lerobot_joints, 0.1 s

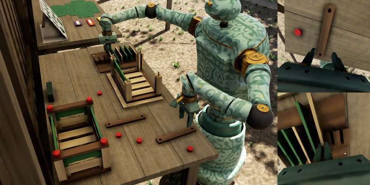R joints 119 57 -122 56 -100 94 57, 577 -540 65, 0 0 -100, 100 0 0, 7. L joints 93 60 -80 129 124 -115 110, 418 239 66, 0 0 -100, 6 -100 0, 54. Torso joints 217. Base. Camera 918 1012 869, -27 -76 -59, -94 34 0
{"right_j1.pos": 118.5, "right_j2.pos": 56.6, "right_j3.pos": -122.1, "right_j4.pos": 55.9, "right_j5.pos": -100.3, "right_j6.pos": 94.1, "right_j7.pos": 57.0, "right_grip.pos": 6, "left_j1.pos": 93.2, "left_j2.pos": 59.7, "left_j3.pos": -80.5, "left_j4.pos": 128.9, "left_j5.pos": 124.0, "left_j6.pos": -114.6, "left_j7.pos": 110.2, "left_grip.pos": 49, "t1.pos": 217.4, "forward.pos": 0.0, "left.pos": 0.0, "turn_left.pos": 0.0}

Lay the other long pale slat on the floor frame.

{"right_j1.pos": 124.2, "right_j2.pos": 57.7, "right_j3.pos": -123.1, "right_j4.pos": 60.4, "right_j5.pos": -103.1, "right_j6.pos": 98.8, "right_j7.pos": 58.1, "right_grip.pos": 0, "left_j1.pos": 93.2, "left_j2.pos": 59.8, "left_j3.pos": -80.5, "left_j4.pos": 128.9, "left_j5.pos": 124.0, "left_j6.pos": -114.6, "left_j7.pos": 110.1, "left_grip.pos": 49, "t1.pos": 217.4, "forward.pos": 0.0, "left.pos": 0.1, "turn_left.pos": 0.0}
